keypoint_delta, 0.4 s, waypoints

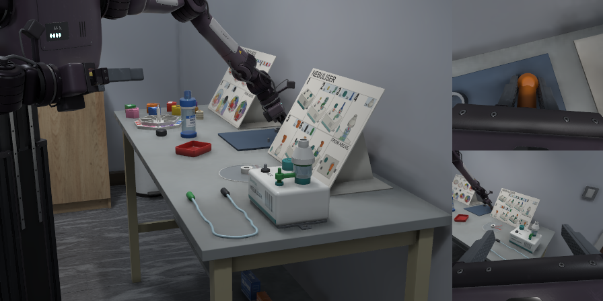R -194 155 1026, 71 7 70, 69 -26 -67, 110. L 217 483 1949, 54 84 -2, -5 0 -100, 31. Base. Camera 1312, 0 27 96, 100 1 0

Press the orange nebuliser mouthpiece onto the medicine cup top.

R499500500501500499501500499 L468471483500500507499500491 B500500500
